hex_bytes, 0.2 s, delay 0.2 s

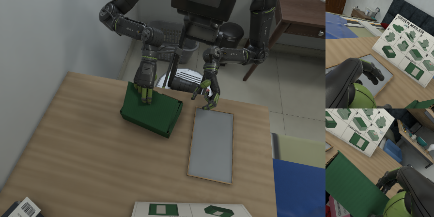R -43 631 386, -5 97 -22, -20 -23 -95, 45, tips 15 14 125, 24 76 125, 6 73 125, -10 41 61, -21 40 55. L 167 660 373, -66 41 -63, -69 0 73, 47, tips 15 -16 124, 24 -78 126, 6 -78 125, -10 -40 66, -22 -39 60. Base. Camera 798, 2 89 46, 100 -2 0

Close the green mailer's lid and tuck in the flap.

81976A8726787A27EA8E08008008008008008008008008008008008007FD7F38058008017F980080080081C800800800800800800800800800800800800800800800800800800
